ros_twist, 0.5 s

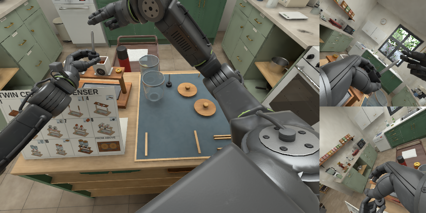R 609 -124 450, 27 92 -29, 91 -34 -23, 27, tips 13 20 104, 20 59 106, 5 59 106, -9 33 56, -18 33 50. L 608 -88 346, 23 -97 -10, -97 -22 -5, 27, tips 13 -18 104, 20 -59 105, 4 -57 105, -8 -35 47, -18 -35 43. Base. Head -33 52. Camera 118 -41 633, 52 -33 -79, -54 -84 0

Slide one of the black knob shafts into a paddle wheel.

right_twist: {linear: {x: -0.023, y: -0.136, z: 0.003}, angular: {x: -0.56, y: -0.11, z: -0.02}}
right_gripper: {position: 0.027}
right_thumb: {thumb_x: 0.000, thumb_y: 0.000, thumb_z: 0.000}
right_index: {index_x: 0.000, index_y: 0.000, index_z: 0.000}
right_middle: {middle_x: 0.000, middle_y: 0.000, middle_z: 0.000}
right_ring: {ring_x: 0.000, ring_y: 0.000, ring_z: 0.000}
right_little: {little_x: 0.000, little_y: 0.000, little_z: 0.000}
left_twist: {linear: {x: -0.001, y: 0.125, z: 0.000}, angular: {x: 0.22, y: 0.37, z: 0.30}}
left_gripper: {position: 0.012}
left_thumb: {thumb_x: 0.000, thumb_y: 0.000, thumb_z: 0.000}
left_index: {index_x: 0.000, index_y: 0.000, index_z: 0.000}
left_middle: {middle_x: 0.000, middle_y: 0.000, middle_z: 0.000}
left_ring: {ring_x: 0.000, ring_y: 0.000, ring_z: 0.000}
left_little: {little_x: 0.000, little_y: 0.000, little_z: 0.000}
cmd_vel: {linear: {x: 0.000, y: 0.000}, angular: {z: 0.000}}
head: {pan: 0.00, tilt: 0.00}
